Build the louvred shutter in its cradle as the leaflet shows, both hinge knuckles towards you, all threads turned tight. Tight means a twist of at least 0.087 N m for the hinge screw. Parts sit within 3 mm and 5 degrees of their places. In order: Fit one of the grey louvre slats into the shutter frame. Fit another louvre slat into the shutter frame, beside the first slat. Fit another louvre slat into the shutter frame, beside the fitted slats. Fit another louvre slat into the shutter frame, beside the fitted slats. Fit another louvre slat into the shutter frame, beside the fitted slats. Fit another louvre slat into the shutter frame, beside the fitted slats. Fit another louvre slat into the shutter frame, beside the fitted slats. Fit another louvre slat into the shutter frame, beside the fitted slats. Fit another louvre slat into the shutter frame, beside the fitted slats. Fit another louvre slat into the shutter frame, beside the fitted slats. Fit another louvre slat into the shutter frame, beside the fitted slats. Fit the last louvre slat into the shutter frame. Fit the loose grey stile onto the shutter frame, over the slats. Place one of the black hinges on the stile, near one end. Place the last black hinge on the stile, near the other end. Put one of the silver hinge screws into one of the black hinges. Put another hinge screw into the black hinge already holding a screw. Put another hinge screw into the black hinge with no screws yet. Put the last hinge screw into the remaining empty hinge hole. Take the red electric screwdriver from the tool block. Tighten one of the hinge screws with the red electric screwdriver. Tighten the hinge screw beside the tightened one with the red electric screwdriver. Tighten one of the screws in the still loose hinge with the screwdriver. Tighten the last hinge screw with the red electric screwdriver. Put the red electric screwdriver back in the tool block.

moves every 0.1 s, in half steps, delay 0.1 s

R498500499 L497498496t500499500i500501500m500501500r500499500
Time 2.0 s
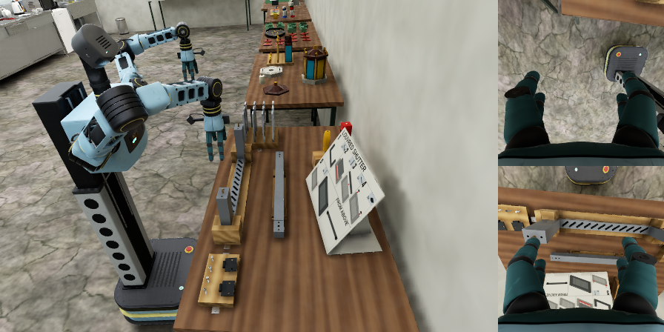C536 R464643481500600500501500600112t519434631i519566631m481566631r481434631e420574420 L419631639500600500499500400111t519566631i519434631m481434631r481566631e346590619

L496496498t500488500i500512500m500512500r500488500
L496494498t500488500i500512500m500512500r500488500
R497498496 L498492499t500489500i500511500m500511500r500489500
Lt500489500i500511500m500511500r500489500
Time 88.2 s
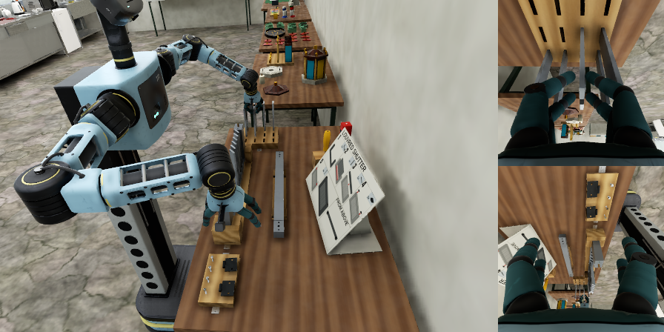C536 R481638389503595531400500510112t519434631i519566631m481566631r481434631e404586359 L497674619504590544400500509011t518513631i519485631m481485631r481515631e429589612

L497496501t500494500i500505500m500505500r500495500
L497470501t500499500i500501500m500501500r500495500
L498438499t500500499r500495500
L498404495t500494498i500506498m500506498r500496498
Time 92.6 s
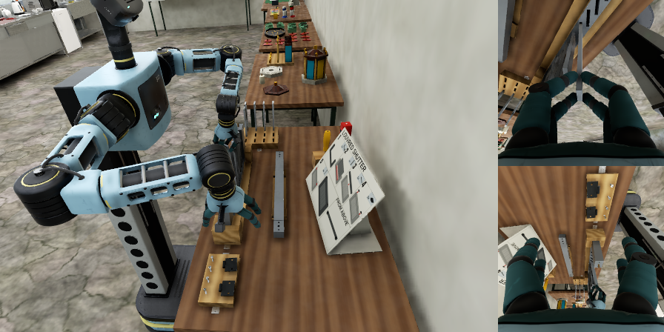C536 R481638389503595531400500510112t519434631i519566631m481566631r481434631e404586359 L468662509485595526416502446002t519507631i519488632m481489631r481508631e476593570

L498500504e501494498
hold
hold
L496498503
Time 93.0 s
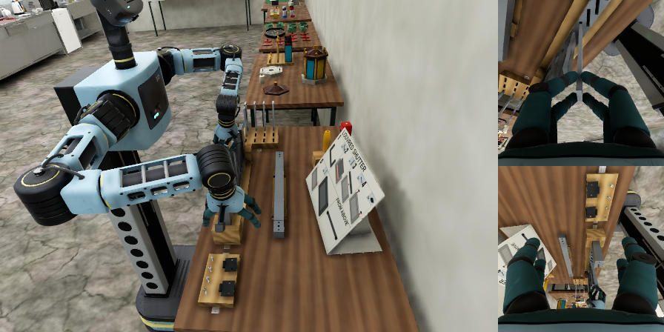C536 R481638389503595531400500510112t519434631i519566631m481566631r481434631e404586359 L468662509485595526416502446002t519507631i519488632m481489631r481508631e476592570

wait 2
L501506503
L504512502499502497500
L504516502
L502516501
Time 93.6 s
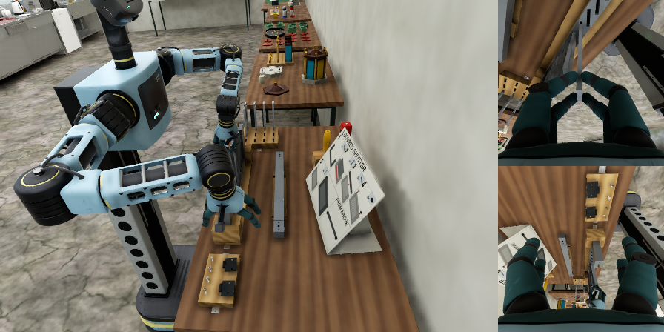C536 R481638389503595531400500510112t519434631i519566631m481566631r481434631e404586359 L468663509486596526416502446002t519507631i519488632m481489631r481508631e476593569

Li500523488
hold
hold
hold
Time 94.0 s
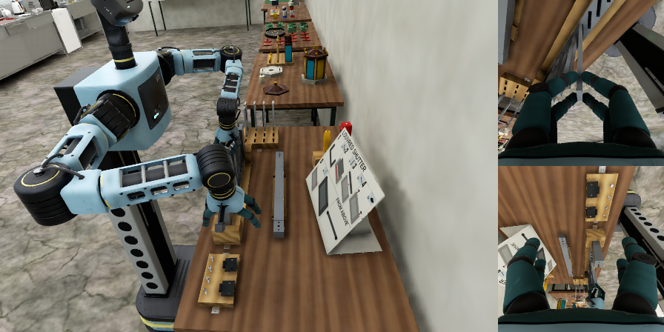C536 R481638389503595531400500510112t519434631i519566631m481566631r481434631e404586359 L468665509487596526415502447002t519507631i519489631m481489631r481508631e476594569

L496500503
L495502502
L495504502
L496506503
L496508505
L497508507
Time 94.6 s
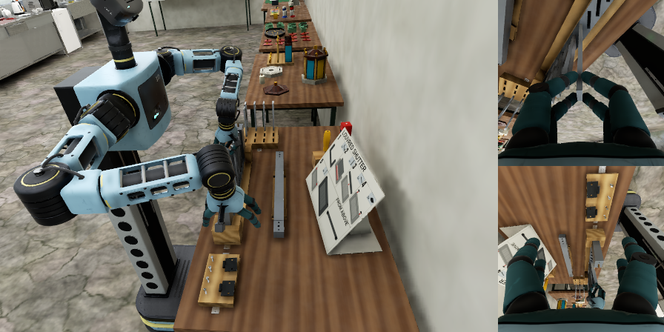C536 R481638389503595531400500510112t519434631i519566631m481566631r481434631e404586359 L468666509487596526415502447002t519507631i519489631m481489631r481508631e476594569

L499508502503500504500
L507508495508500506500
L517510479516500512500
L526510468519500516500
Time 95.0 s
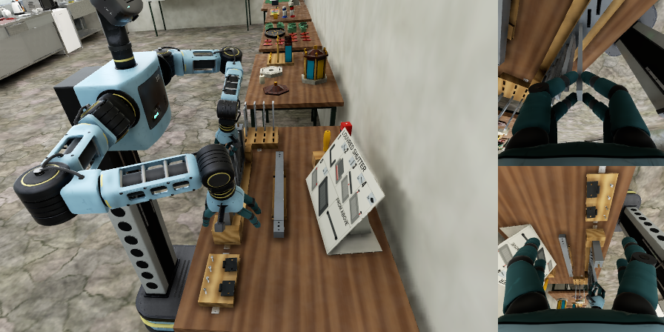C536 R481638389503595531400500510112t519434631i519566631m481566631r481434631e404586359 L468667509485595527415502447002t519507631i519489631m481489631r481508631e477595568

L520508472515500514500
hold
L501500498
hold
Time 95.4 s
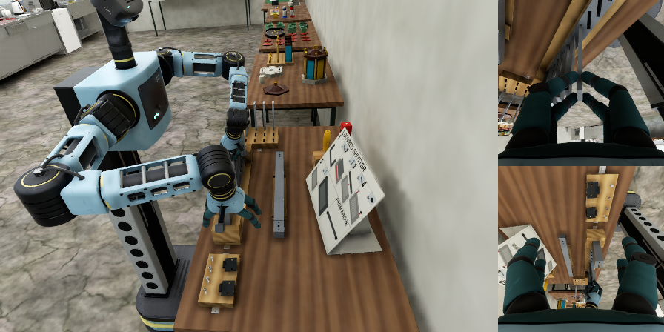C536 R482639389503595531400500510112t519434631i519566631m481566631r481434631e404586359 L472668504477590536415500447002t519507631i519489631m481489631r481508631e479597558

hold
hold
hold
L502502496502500501500t500490496i500519491m500517492r500484492
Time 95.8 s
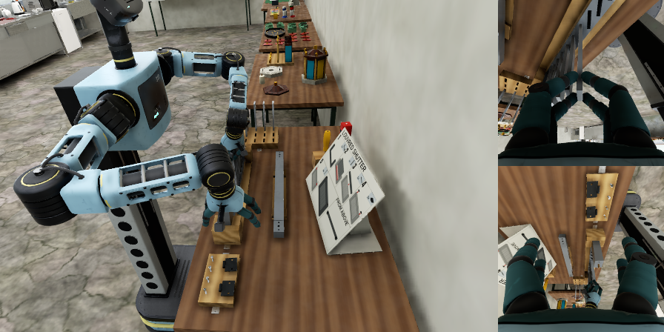C536 R481638389503595531400500510112t519434631i519566631m481566631r481434631e404586359 L472668505478591536415500447002t519507631i519489631m481489631r481508631e479597558

L503506495504500502500t500496499i500508497m500507497r500493497
L500506496t500501500i500499500m500499500r500501500
L496500498t500503500i500497500m500497500r500503500
L496472503t500504500i500496500m500496500r500504500
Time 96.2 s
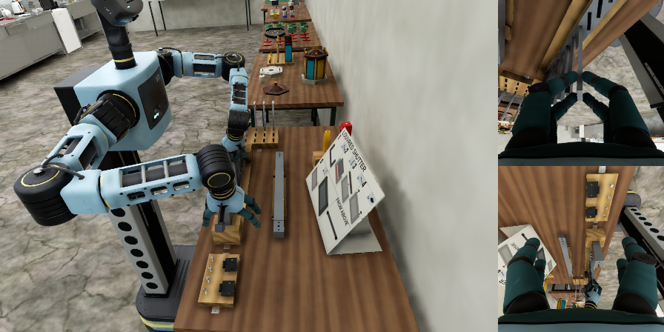C536 R481638389503595531400500510112t519434631i519566631m481566631r481434631e404586359 L472669504477590537415500447005t519509632i519487632m481488631r481510631e479598556

L497444510t500514499i500488499m500487499r500513499
L502428537500504500500t500512500i500491500m500490500r500511500
L505436567500510500500i500495500m500494500e490454562
L509458602500516500500t500502500i500499500m500499500
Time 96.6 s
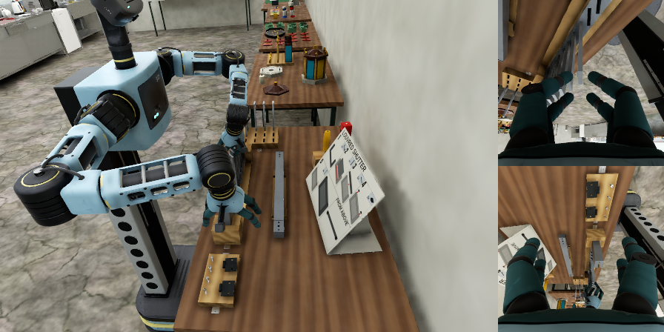C536 R481638389503595531400500510112t519434631i519566631m481566631r481434631e404586359 L472662505477590537415501447024t519520631i519479631m481479631r481519631e479594559

L509480624500520500500
L510496636502522501500
L511502638502524501500
L511502638502524501500
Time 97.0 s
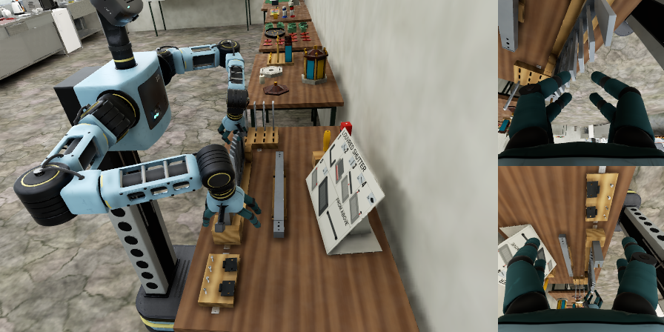C536 R481638389503595531400500510112t519434631i519566631m481566631r481434631e404586359 L474657524482590539410500457027t519522631i519478631m481478631r481522631e474589576

L511502638502524501500
L511502638502524501500
L512502641502524501500e404490589
L512502641502524501500
